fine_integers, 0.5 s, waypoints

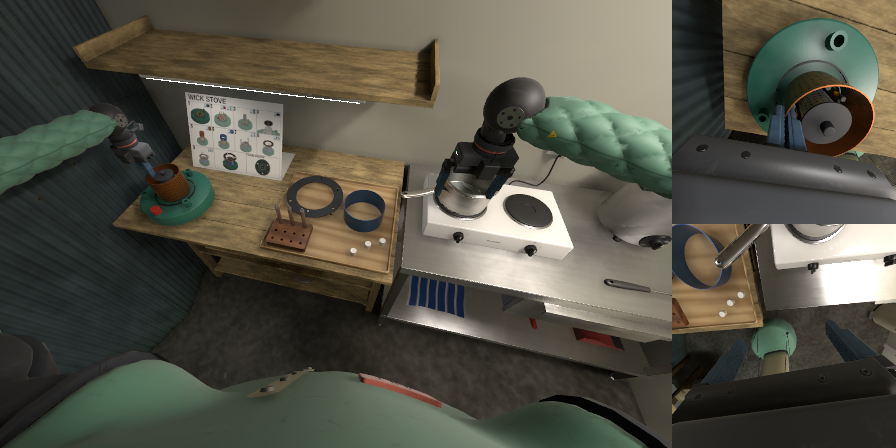R 586 -258 1125, 0 0 -100, 0 -100 0, 110. L 770 741 940, 0 -1 -100, -14 -99 1, 3. Base. Camera 137 9 1557, 60 5 -80, 9 -100 0
58629,-25786,112466,31400,-3,-31,11000,76963,74102,94025,31271,-2187,-16,257,0,0,0

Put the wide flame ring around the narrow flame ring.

58623,-25883,112446,31371,-6,-39,11000,77006,74078,93294,31335,-2182,71,1757,2,-2,-5
